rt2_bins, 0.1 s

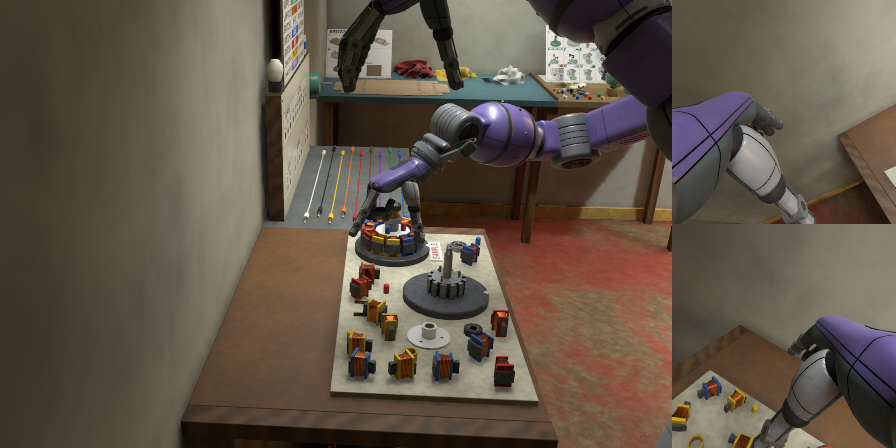R 554 -190 212, 10 29 -95, 98 11 14, 72, tips 15 -12 123, 15 106 124, 6 43 75, -10 40 66. L 570 120 538, 0 0 -100, -100 0 0, 96, tips 15 12 123, 21 -106 124, 4 -106 125, -13 -107 122. Base. Camera 645 870 684, 0 -92 -39, -100 0 1

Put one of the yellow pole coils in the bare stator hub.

0 125 130 126 132 136 124 65 128 128 128 128 128 128 128 128 128 128 128 128 128 128 128 128 128 128 0 128 128 128 128 128 128 128 128 128 128 128 128 128 128 128
